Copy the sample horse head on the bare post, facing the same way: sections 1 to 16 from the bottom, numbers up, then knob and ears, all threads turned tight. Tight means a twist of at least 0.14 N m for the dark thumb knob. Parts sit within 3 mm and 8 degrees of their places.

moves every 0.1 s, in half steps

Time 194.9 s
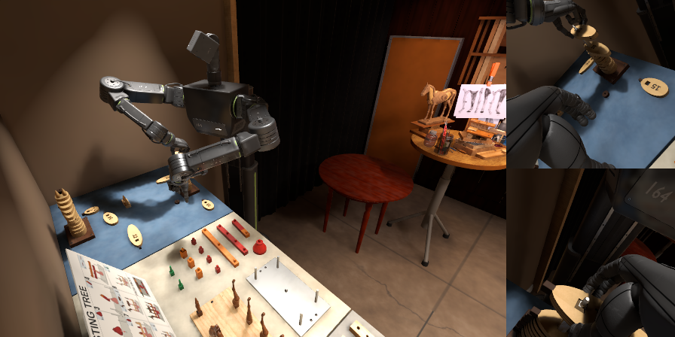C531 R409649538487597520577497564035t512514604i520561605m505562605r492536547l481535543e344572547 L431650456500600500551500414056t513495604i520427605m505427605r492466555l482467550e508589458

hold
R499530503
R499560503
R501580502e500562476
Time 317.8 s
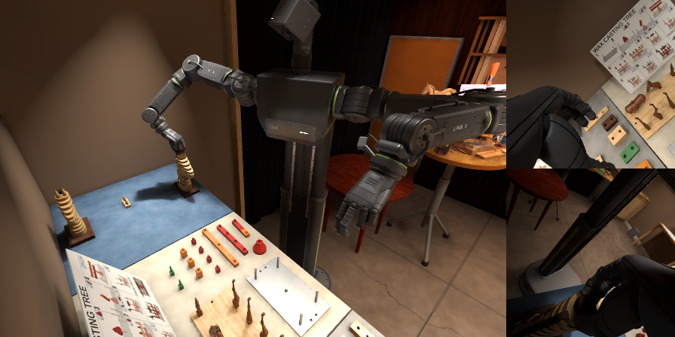C531 R407644539500600500598500481018t512525604i520557605m505556605r492533550l482533545e436554562 L549596354500600500580500560053t512493605i520428605m505428605r492467555l482467550e634555402

hold
R505498502500546500500r499501499l500501499
R507498501500594500500
R506498504500632500500
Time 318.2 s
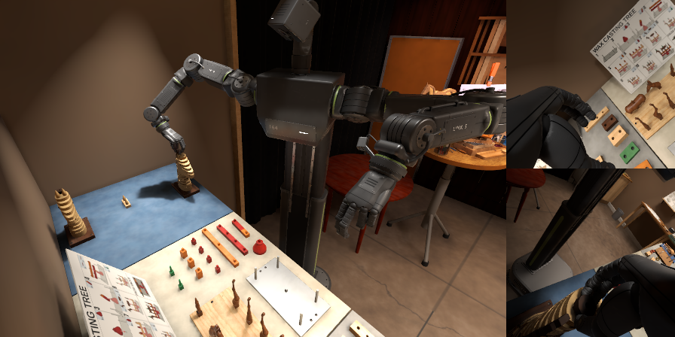C531 R407644539500600500589500454018t512525604i520556605m505555605r492534549l482534544e438554564 L549596354500600500580500560053t512493605i520428605m505428605r492467555l482467550e634555402

R506496504501646502500t502511497i499496500r500501499l500501499e568484558
R506496504500650500500t502513497m500497499e597504578
R506496504500652500500t503513496i499496499m500496498r500501499e627528593
R507498501498652501500t503513496i499494498m500494498r500501499e635528586
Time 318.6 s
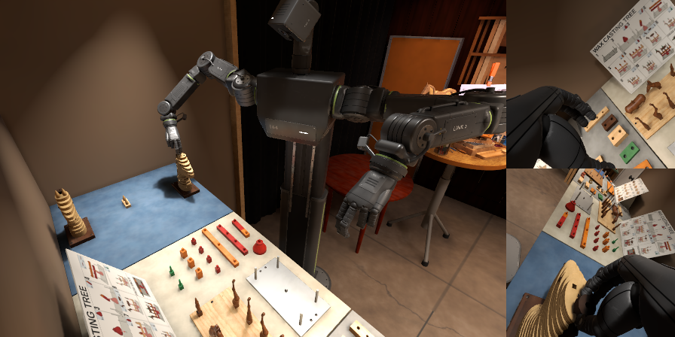C531 R407644540500600502526502403017t511526604i520557605m505556605r492535548l482535543e451553575 L549596354500600500580500560053t512493605i520428605m505428605r492467555l482467550e634555402

R509500501496652502500i499493498
R508498499496652502500r500501499
R506498499496652502500e551436506
R506496498498652501500
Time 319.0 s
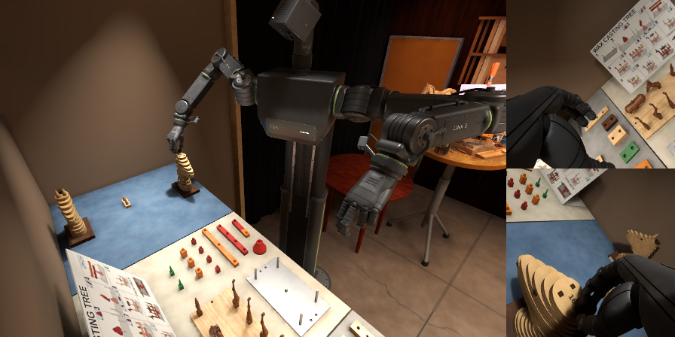C531 R408644540501600501445502417017t511526604i520556605m505556605r492536547l482535543e466550582 L549596354500600500580500560053t512493605i520428605m505428605r492467555l482467550e634554402

R505496496497644503500t503509498i499495499m500495499e433382426
R506498498497604503500t501503500i500498500m500498500
R506498498497552503500t499500500i500501500m500501500
R504498498498482501500t500499500
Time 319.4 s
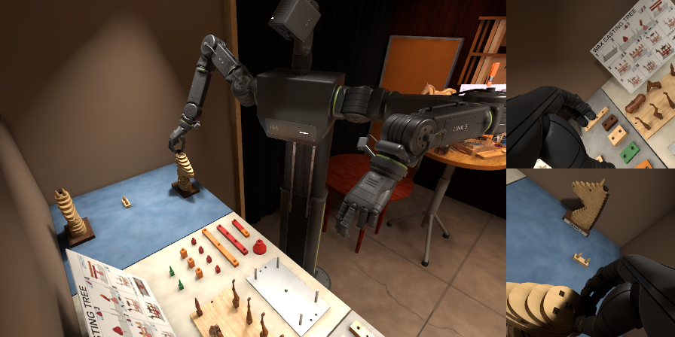C531 R408644539500600500410500456020t509524604i520557605m505557606r492536547l482535543e457535573 L549596354500600500580500560053t512493605i520428605m505428605r492467555l482467550e634555402

R501498502500426500500t501499500i500502500m500502500
R502498506500386500500t502499500i500502500m500502500e604646590
R502502510503366501500i500501500
R501502508500356500500t501501499
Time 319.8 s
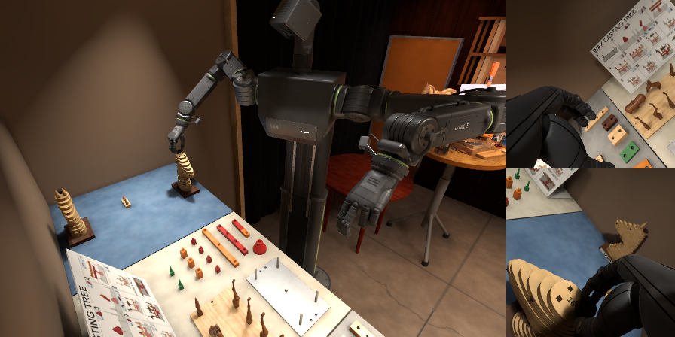C531 R408644540500600501451501413024t511523604i520559605m505559606r492536547l482535543e470552584 L550596354500600500580500560053t512493605i520428605m505428605r492467555l482467550e634554402

R499502503500350500500t500498500r500500501l500500501e465610500
R497498497499350498500t500498500
R497496497499348498500m500499499e399530459
R497494497499348498500r500499501e376484440 Le501498502
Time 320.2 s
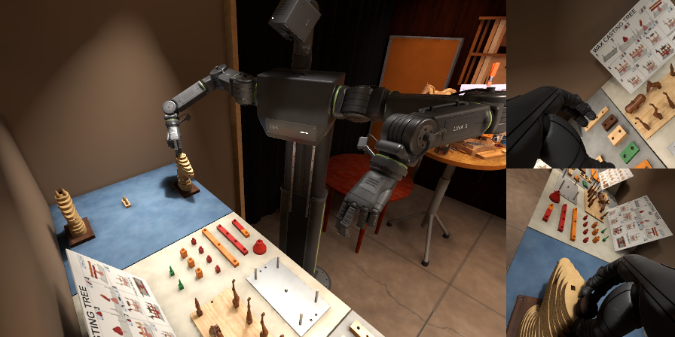C531 R408644540499600501532501405025t511521604i520559605m505559605r492536548l482535544e462567582 L549596354500600500580500560053t512493605i520428605m505428605r492467555l482467550e634554402

R497494499499348498500t501499500r500500501l500500501e367444420
R499498498499350498500r500497503l501498503e371432408
R502500495499354498500t502500500r500499505l500499504e386434403
R504504494501384497500t501505500i500495500m501501500r500499506l501498505e417450418
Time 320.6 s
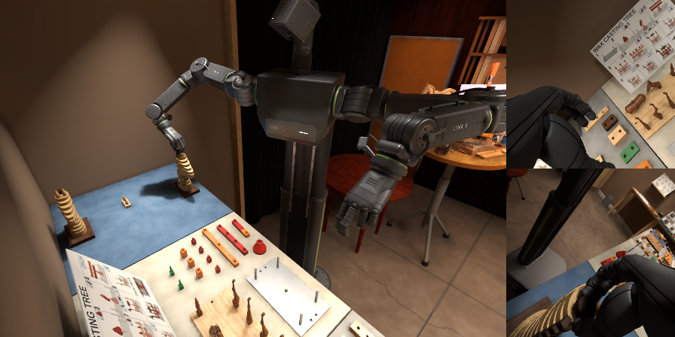C531 R407643540499600500591501460026t512521604i520558605m505559605r492533552l482533547e443558569 L549596354500600500580500560053t512493605i520428605m505428605r492467555l482467550e634554402

R505504496501428497500
Ri500495500
Rt500501500i500499500
Rt501506499i500497499m500497500
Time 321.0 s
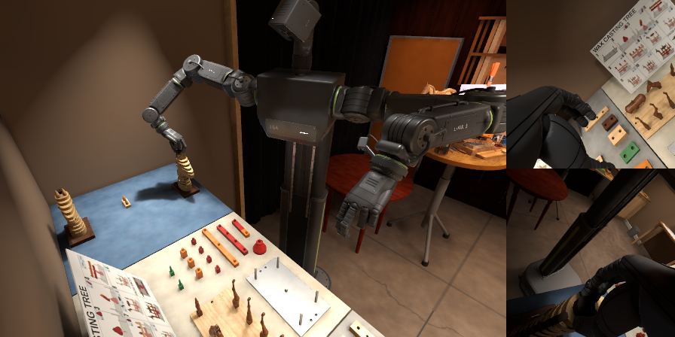C531 R407644539500600500598500480022t512523605i520555606m505560605r492534555l482532550e437555563 L549596354500600500580500560053t512493605i520428605m505428605r492467555l482467550e634554402

Rt501511497i499495498m500495499r500500498l500500498
Rt502512497
Rt501507498i499498499m500499499r500500497l501500498
R504498500500510500500t501504499l501500498
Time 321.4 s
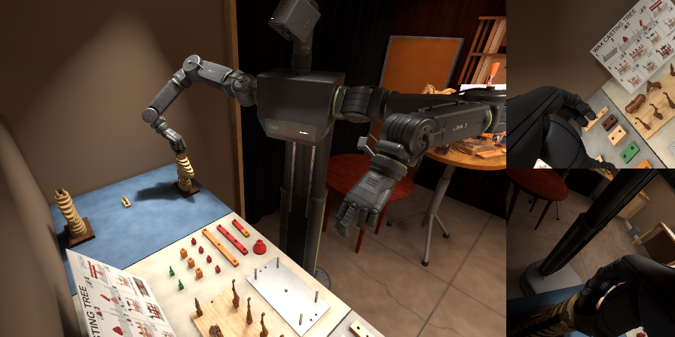C531 R407644539500600500598500480019t512525604i520556605m505557604r492534552l483532548e437555563 L549596354500600500580500560053t512493605i520428605m505428605r492467555l482467550e634554402

R504498500500550500500t501505498i500496499r500500498
R505498502498596501500t502506498r500500498l500500498e525482522
R503498503498630501500t502508498r500500498l500500498
R504498505500646500500t503509498m500499500r500500498e569490559
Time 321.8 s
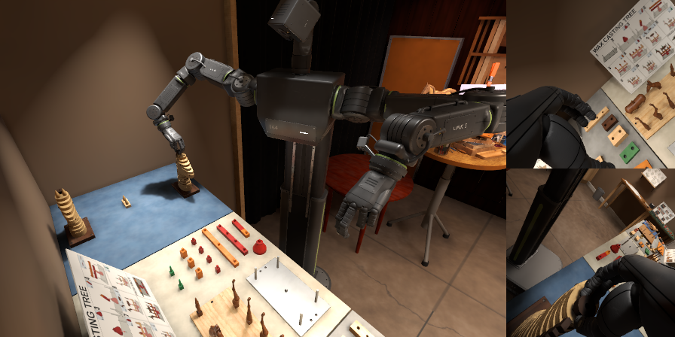C531 R407644539500600500576500436019t512524604i520555605m505557604r492533550l483532545e440552566 L549596354500600500580500560053t512493605i520428605m505428605r492467555l482467550e634554402

R504496505500650500500t503511497i499496499m500498500r500501498l500501498e603510582
R506498504498652501500t503511497i499494499e630534594
R507500501498652501500t503511497i498493498m500497499e634532584
R508500499496652502500i498491498m499496499r499501499l500501499
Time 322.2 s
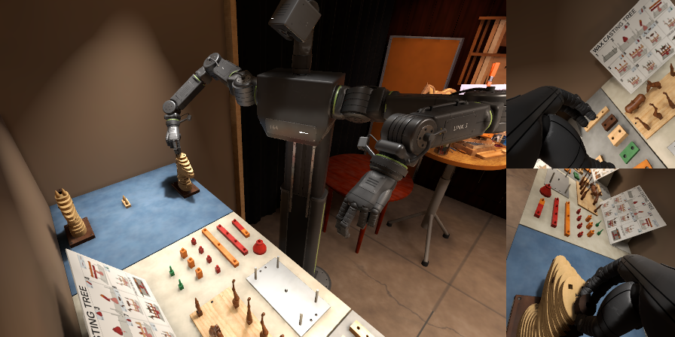C531 R407644540500600502503502400018t511526604i520556605m506557604r492534549l482533544e457555579 L549596354500600500580500560053t512493605i520428605m505428605r492467555l482467550e634554402

R508498499496652502500
R506498499496652502500t504511497i499492498
R504498498498650501500
R504496498498638501500t504509498i499494498m500497499r500501499l500501500e428382424
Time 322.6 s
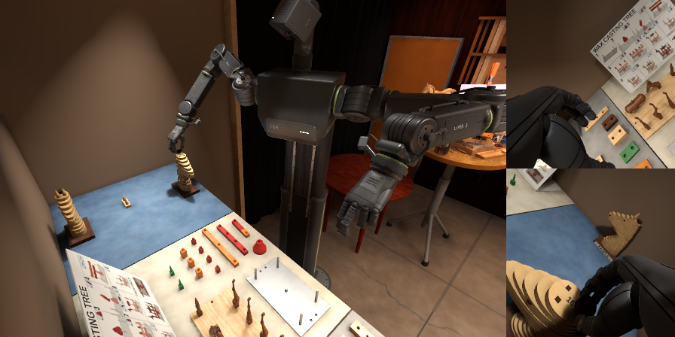C531 R408644539501600501427501431018t511525604i520555605m505556604r491535548l482534543e465546581 L549596354500600500580500560053t512493605i520428605m505428605r492467555l482467550e634554402

R504498498499600503500t501503500i499498500m500499500l500501500
R504500498499548503500t499499500i499500500m500501500r500499500l500499500
R503498497497480503500t499499500i500501500m500502500r500499501l500499500
R503498501498426501500t500499500i500502500m500503500
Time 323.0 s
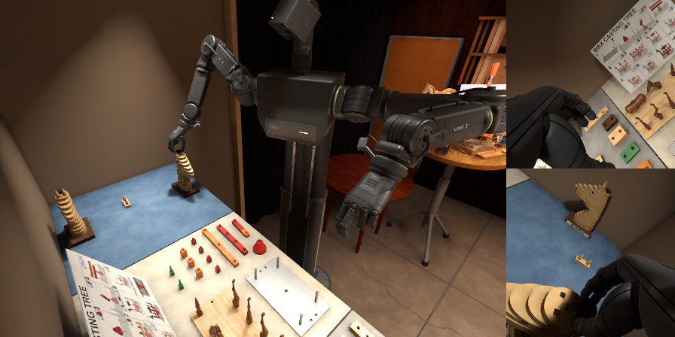C531 R408644538500600500414500449022t510522604i520556605m505557604r491535548l482534543e458536573 L549596354500600500580500560053t512493605i520428605m505428605r492467555l482467550e634554402

R502500506500386500500m500502500e609648592
R502502510502366499500t501501499m500499500
R501502508500356500500t501501499e520650531
R499500503498350501500t501499500i500501500m500499500r500500502l501500501
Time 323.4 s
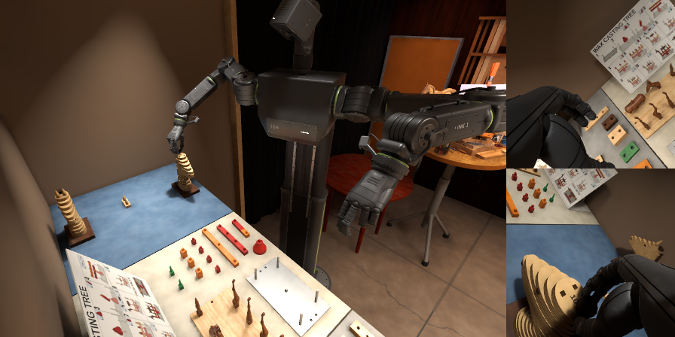C531 R408644540500600501469501405023t511523604i520558606m504559605r491535548l482534543e471559585 L550596355500600500580500560053t512493605i520428605m505428605r492467555l482467550e634554402

R497498499497348499500
R497496497500348500500e395524458
R497494499500348500500l500500501e372476435
R497496499500348500500t500499500r500500501e361440416
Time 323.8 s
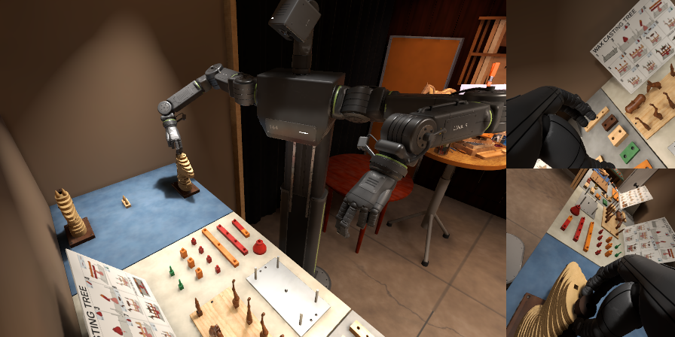C531 R407644540499600500551501414024t511521604i520559606m505558604r491535550l482534545e457566580 L549596354500600500580500560053t512493605i520428605m505428605r492467555l482467550e634554402

R501498497501350497500t501499500m501501501r500500502l500499503e370432406
R502500495501352497500t501500500i500499500m501502501r500499504l500499503e389440404
R504504494500382496500t501504501r500499505l500499505e419456419
R505504496498428496500t501504500
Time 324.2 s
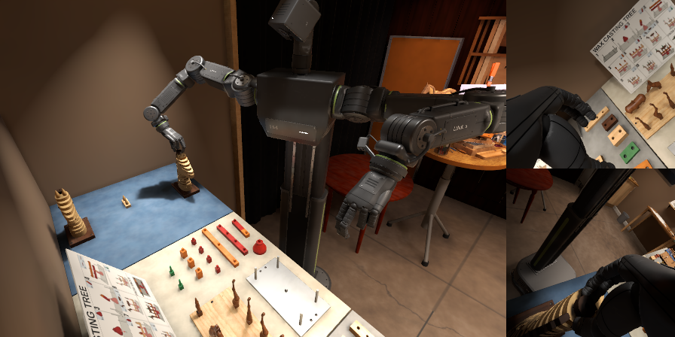C531 R407644539499600500596501473024t512522605i520558606m505560605r492534555l482533549e439556566 L549596354500600500580500560053t512493605i520428605m505428605r492467555l482467550e634554402

R506502498499468498500t500505500
Rt500503499i500497499m500498499
Rt501507498i500495499m500495499r500500498l501501499
Rt501512496i500493498m500493498l501500498
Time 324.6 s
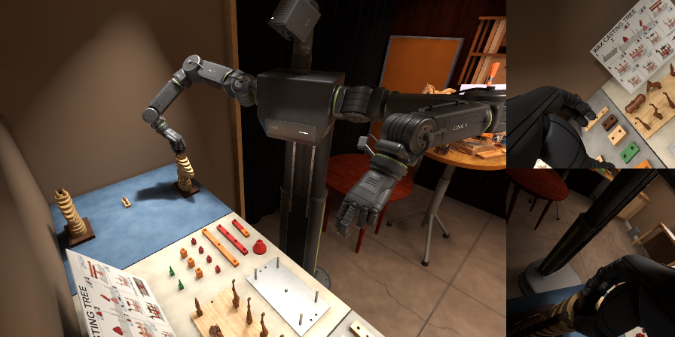C531 R407644539500600500598500481020t512524604i520556605m505557605r492534555l482533550e437555563 L549596354500600500580500560053t512493605i520428605m505428605r492467555l482467550e634554402

Rt501509497i500496499m500496499r500500497
Rt502510497i499496499l501500498
R503498501500510500500t502510497i499495499r500500498l501500498
R503498503500552500500m500498499r500500498
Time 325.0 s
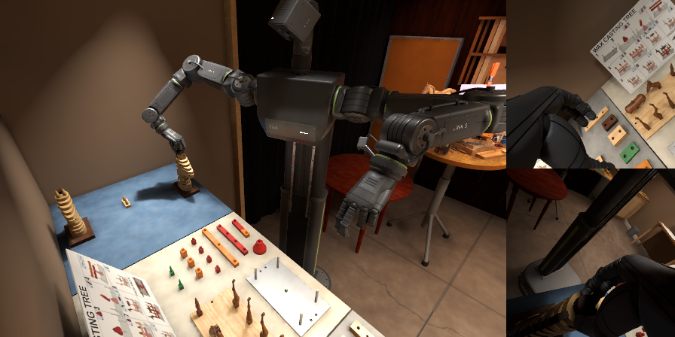C531 R407644539500600500598500478018t512525604i520556605m506555604r492533552l483533547e436555563 L549596354500600500580500560053t512493605i520428605m505428605r492467555l482467550e634554402

R503498503500596500500t501511497r500500498l500500498
R504498505500630500500r500500498l500500498
R504496505500644500500t502512497i499494499m499497500r500500498e568486558
R506496504500650500500t503512497r500500498l500500498e602504580
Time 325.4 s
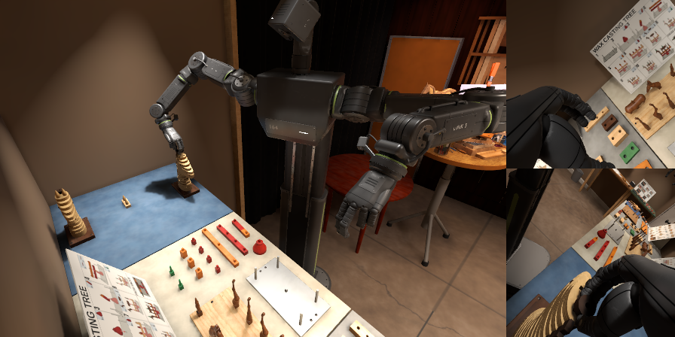C531 R407644539500600501562501421017t511526604i520556605m505556605r492533550l482533545e442552568 L549596354500600500580500560053t512493605i520428605m505428605r492467555l482467550e634554402

R506498504500652500500t504512497i499493498m500496499r500501498e629528592
R507498501498652501500t504512497i499492498m500495498l500501499e634528584
R508500499496652502500
R508498499496652502500
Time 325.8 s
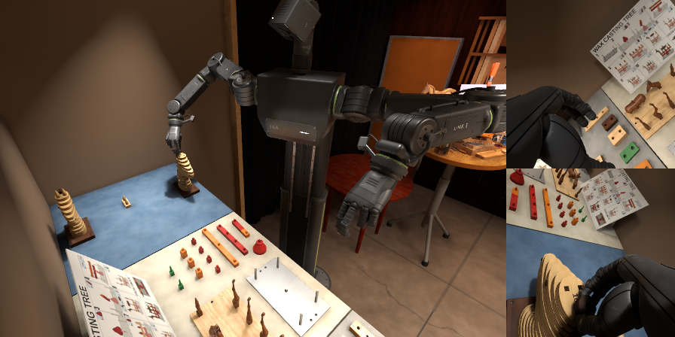C531 R407644539500600501482501402017t511525604i520555605m505555604r492534548l482534544e461555581 L549596354500600500580500560053t512493605i520428605m505428605r492467555l482467550e634554402

R506498499498652501500r500501499l500501499e542428501
R504496500498650501500
R506496498499640503500t504509497i499494498m500496499e430384423
R506498498497600503500t501503499i500498499m500499499e424410424
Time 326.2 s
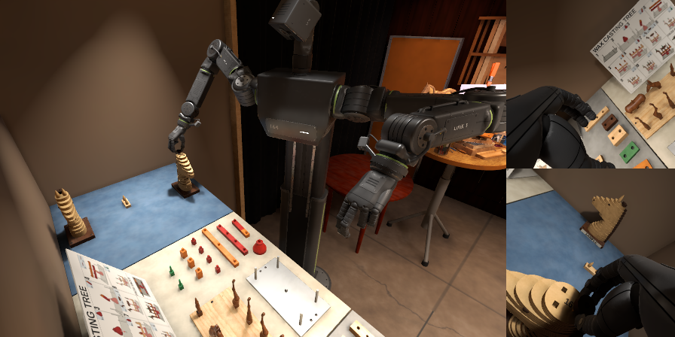C531 R408644539501600501416501446017t511525604i520556605m505555604r492535547l482535543e462541578 L549596354500600500580500560053t512493605i520428605m505428605r492467555l482467550e634554402

R506500498499548503500t499499500i500501500m500501500r500499501l500499501
R503498497499480503500t499499500m500501500
R503496501498426501500t501498500i500502500m500502500e584588575
R502498506500386500500t502498500i500503500m500502500
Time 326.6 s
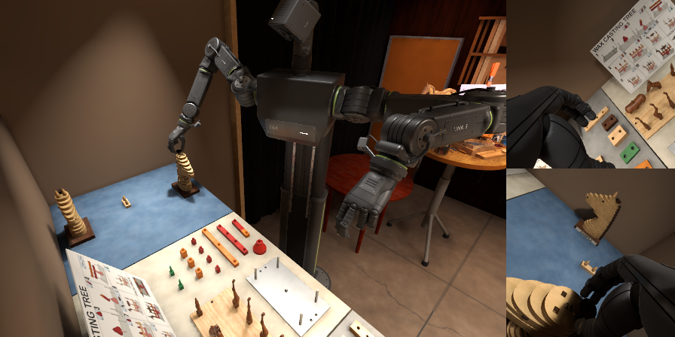C531 R408643539500600500422500438023t510522604i520557605m505557604r492534548l482534544e461539576 L549596354500600500580500560053t512493605i520428605m505428605r492467555l482467550e634554402

R504502509500366500500i500502500e584670575
R501502506500354500500m500499500e526652535
R499502503500350500500t501498500m500499500r500500502l500500501
R497498497497348499500
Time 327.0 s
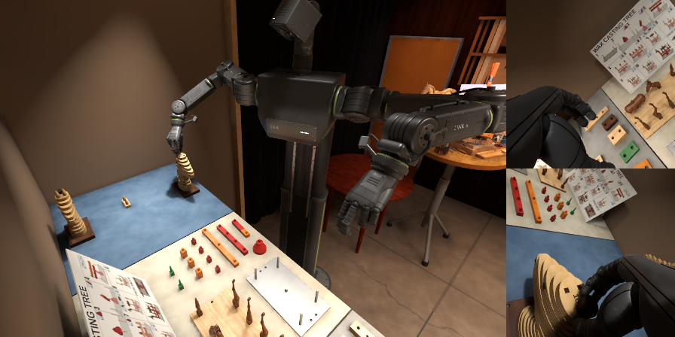C531 R408644540500600501490501400025t511521604i520559605m505558605r492534549l482534544e469563585 L549596354500600500580500560053t512493605i520428605m505428605r492467555l482467550e634554402

R497496497499348498500t500499500e392524457
R497494499499348498500l501500501e372474435 Le500496500
R497494499500348500500r500500501e361440416
R499498498499350498500t501500500m500501500r500500502l501499502e369432404
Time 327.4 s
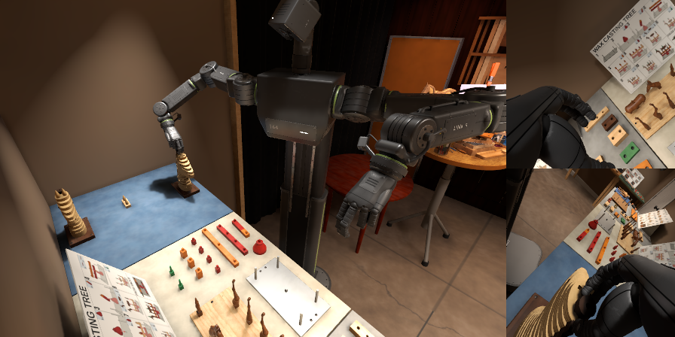C531 R407643540499600500568501427026t511520604i520559605m505558605r492534551l482533546e452563577 L549596354500600500580500560053t512493605i520428605m505428605r492467555l482467550e634554402

R502502495499354498500m500501501r500500504l500499503e388438402
R504504494500384496500t501505500r500500504l500499504e420458421
R505504496500428496500l500500503
Re478490475
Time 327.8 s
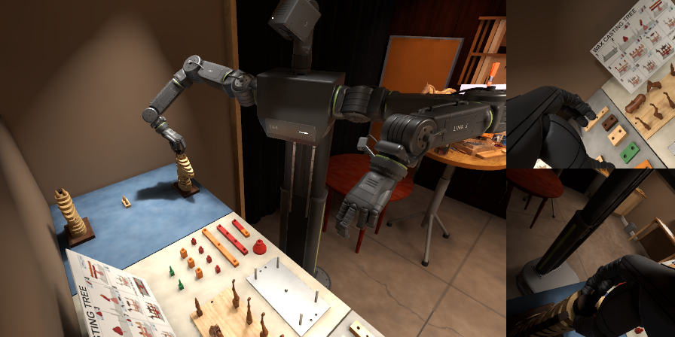C531 R407644539500600500598500479023t512524604i520559605m505559606r492534555l482532550e437555563 L549596354500600500580500560053t512493605i520428605m505428605r492467555l482467550e634554402

R505500502500490500500t500504500
Rt501503499i499498500m500497499
Rt501508498i499495499m500495498r500500498l500500498
Rt502512496i499493498m500493497
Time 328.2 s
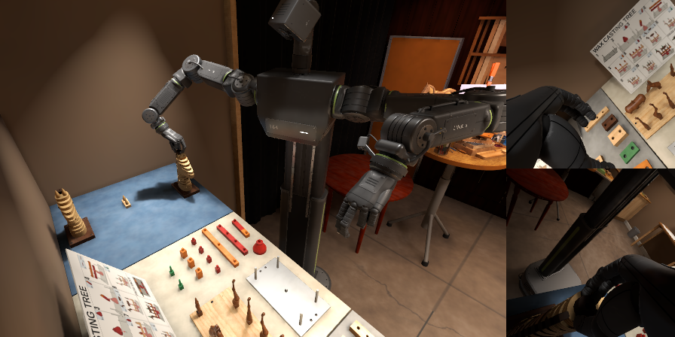C531 R407644539500600500598500481019t512524604i520556605m505556604r492534554l482533549e436554562 L549596354500600500580500560053t512493605i520428605m505428605r492467555l482467550e634554402

Rm500495498r500500497l501500498
R504498500500512500500t502513496m500496499l501501498
R505498502500552500500i499495499r500500498
R505496502500596500500r500500498l500500498
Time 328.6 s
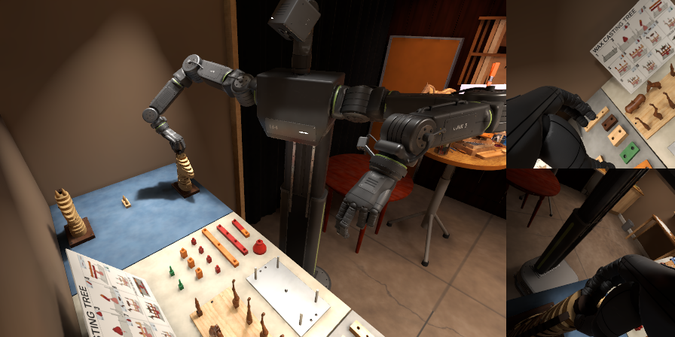C531 R407644539500600500595500468017t512525604i520556605m505554604r492534552l483534547e437554563 L549596354500600500580500560053t512493605i520428605m505428605r492467555l482467550e634554402

R503496503500630500500r500500498l500500498
R504496505501646502500r499500498e572486560
R504496505501650502500e604512584
R506496504500652500500t502512497r500501498l500501498e630530594
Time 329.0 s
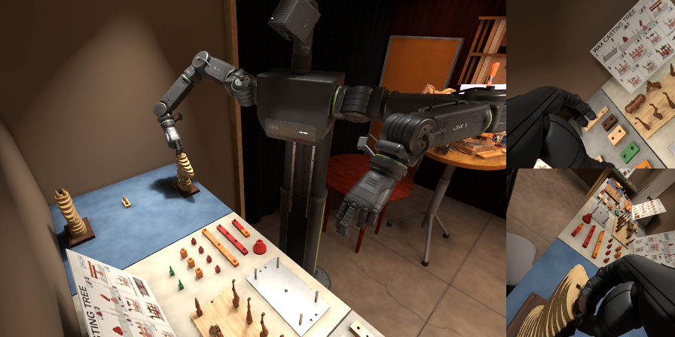C531 R407644540500600502544502410017t512526604i520556605m505555604r492534550l482533545e446552571 L549596354500600500580500560053t512493605i520428605m505428605r492467555l482467550e634554402

R507498501498652501500e634528584
R508498499496654502500
R506498499496654502500
R506498499496652502500m500495499r499501499l500501499
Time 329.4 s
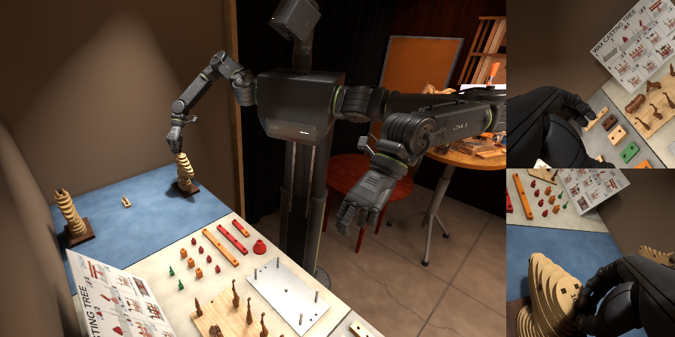C531 R408644540501600501462502408017t511526604i519556605m505556604r492535548l482534543e464553582 L549596354500600500580500560053t512493605i520428605m505428605r492467555l482467550e634554402

R504498498499650503500
R505496496499640503500t503508498i500496499m500496499e431386425
R506498498499600503500t501503499i500499499m500499499r501500500l500499500e424412426
R504498498497550503500t499500500i500501500m500501500r501499501
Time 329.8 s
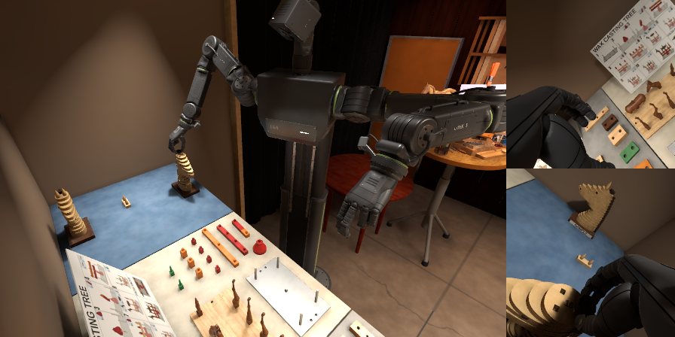C531 R408644539501600501411501454019t510525604i520557605m505556605r492535547l482535543e458537573 L549596354500600500580500560053t512493605i520428605m505428605r492467555l482467550e634554402

R501498497496480502500t500499500m500501500
R501496502498426501500t501498500i500502500m500502500
R502498506500386500500m500502500e610646594
R504502509503366501500i500501500m500501499
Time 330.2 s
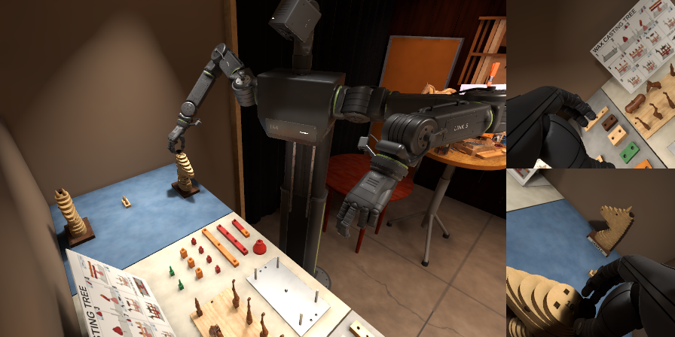C531 R408644539500600501435501424024t510522604i520558605m505558605r492534548l482534543e466545581 L549596354500600500580500560053t512493605i520428605m505428605r492467555l482467550e634554402

R501502506500356500500i500499500e521650533
R498502501497350499500t501498500i500499500m500499500r500500501l500500501 Le499506498
R497500497497350499500e422566475
R497498499499348498500r500500501e392524457
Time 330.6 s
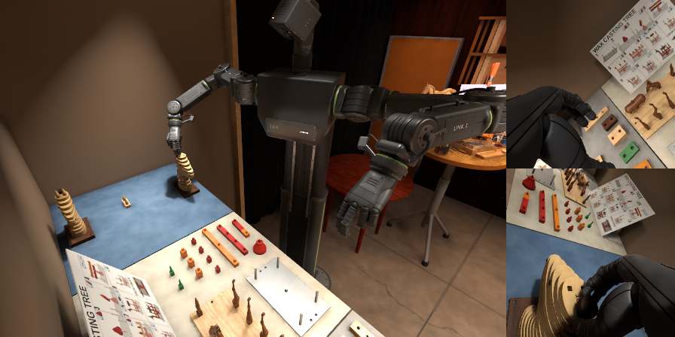C531 R408645539500600501511501401024t511521604i520558605m505558605r492534549l482534544e466566584 L549596354500600500580500560053t512493605i520428605m505428605r492467555l482467550e634554402

R497494499499348498500r500500501l501500501e374474435
R498494501499348498500i500501500m500501500r500500502l500500501e363440415
R499496498499352498500e373434407
R502500495499354498500t501500500i500502500m501501500r499499505l500499505e392440405
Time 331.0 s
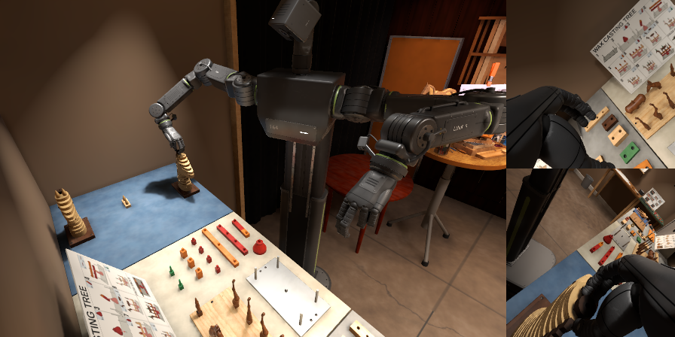C531 R407643540499600500582501442026t511520604i520559605m505559605r492534551l482534545e446560573 L549596354500600500580500560053t512493605i520428605m505428605r492467555l482467550e634555402

R504502494501384497500t501505500m501501500r499499505l501499506e421460423
R505504496501428497500
Ri500502500l500500502
R505500502499490498500e490492487
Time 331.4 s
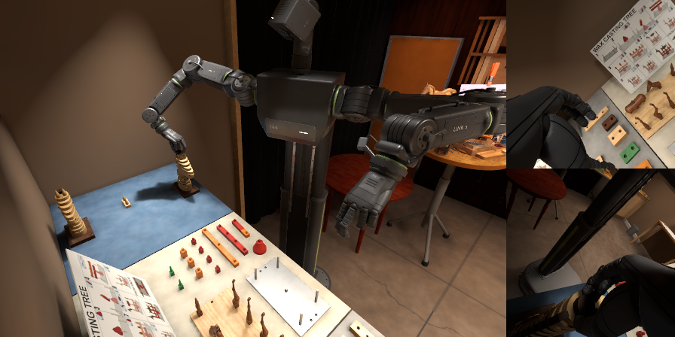C531 R407644539500600500598500480024t512524604i520561605m506560605r491533556l482533550e437555563 L549596354500600500580500560053t512493605i520428605m505428605r492467555l482467550e634555402

Rt501503499i500499500m499498500r500500499l500500499
Rt501508498i500496500m499496499r500500498l500500498
Rt502513496i499494499m500494498r500500497l501500498
Rl501500498
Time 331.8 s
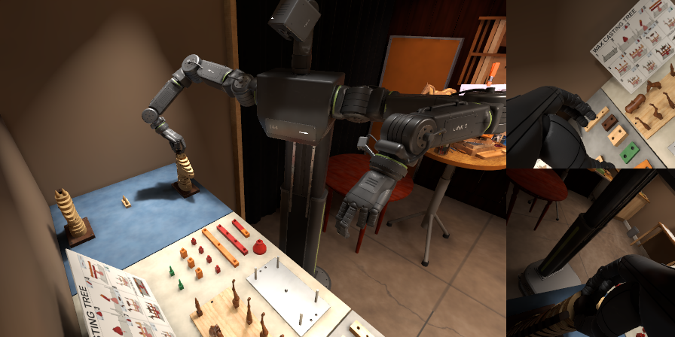C531 R407644539500600500598500480018t512526604i519557604m505556604r491533553l482533548e436554562 L549596354500600500580500560053t512493605i520428605m505428605r492467555l482467550e634555402

R504498500t502512496i500496499m500496499r500500498l501500498
R504498500500520500500r500500498
R505498502501564502500r500500498l500500498
R505498502501608502500r500500498l500500498
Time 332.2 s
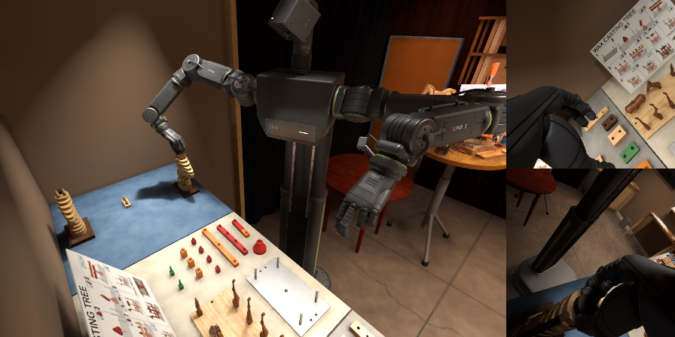C531 R407644539500600500593500464017t512526603i520557604m505555604r492533551l482533546e436554563 L549596354500600500580500560053t512493605i520428605m505428605r492467555l482467550e634555402

R506496504501638502500t502511497r500500498e556482550
R506496504500648500500r500500498l500501498e586496572
R506496504500652500500r500501498e613522591
R508498503498652501500t502512497e634536594
